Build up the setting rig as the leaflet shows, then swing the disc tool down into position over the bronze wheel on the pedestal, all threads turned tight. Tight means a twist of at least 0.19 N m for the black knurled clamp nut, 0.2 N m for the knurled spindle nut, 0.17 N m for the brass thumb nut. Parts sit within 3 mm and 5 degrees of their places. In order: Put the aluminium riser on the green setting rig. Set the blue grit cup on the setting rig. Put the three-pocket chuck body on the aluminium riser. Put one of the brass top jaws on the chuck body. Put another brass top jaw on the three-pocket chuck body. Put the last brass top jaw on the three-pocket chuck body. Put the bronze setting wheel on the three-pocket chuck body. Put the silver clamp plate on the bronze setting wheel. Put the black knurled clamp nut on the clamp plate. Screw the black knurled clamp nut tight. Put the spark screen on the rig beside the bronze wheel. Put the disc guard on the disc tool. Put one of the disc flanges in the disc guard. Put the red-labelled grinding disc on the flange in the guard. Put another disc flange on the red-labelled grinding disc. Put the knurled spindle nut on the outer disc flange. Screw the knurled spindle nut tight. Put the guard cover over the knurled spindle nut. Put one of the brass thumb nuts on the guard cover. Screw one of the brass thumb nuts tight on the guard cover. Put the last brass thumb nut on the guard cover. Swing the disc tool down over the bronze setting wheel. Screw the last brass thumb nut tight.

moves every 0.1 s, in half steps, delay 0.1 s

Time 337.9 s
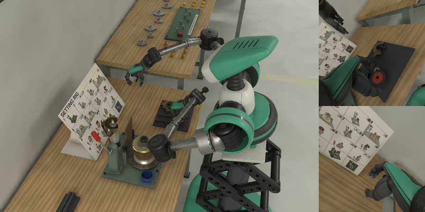C541 R466787621500600501404500526040t515519624i524575625m507575625r490540566l478539560e564739657 L526810580500600494580497440073t515497625i524409626m506409625r490460566l479461560e502774494

L501498506489456501500e507478561
L500498504489456501500e501462559
L499498505489456501500e499450558
L498498504489456501500e497432559
L498498504489454501500e499420558
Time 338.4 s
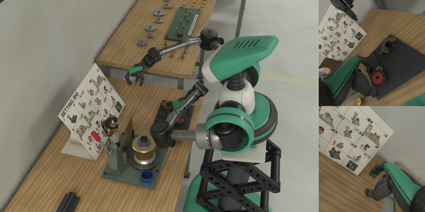C541 R466787621500600501404500526040t515519624i524575625m507575625r490540566l478539560e564739657 L526810581503599486597493475074t515497625i524409626m506409625r490460566l479461560e503768508

L498498504489454501500e504424555
L499498505491458500500e509438548
L500498504493474499500
hold
hold
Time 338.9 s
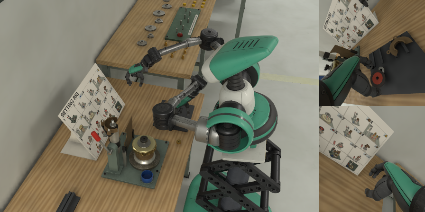C541 R466787621500600501404500526040t515519624i524575625m507575625r490540566l478539560e564739657 L526809582508598480600493507074t515497625i524409626m506409625r490460566l479461560e504752520

L499498498
hold
L500504500498498501500m500501500e502494503
L502516499493494499500t500495500i500502500m500503500r500500499l500499498e506496510
L502522496492492498500t500501500i500499500m500501500r500500501l500499500e509502511
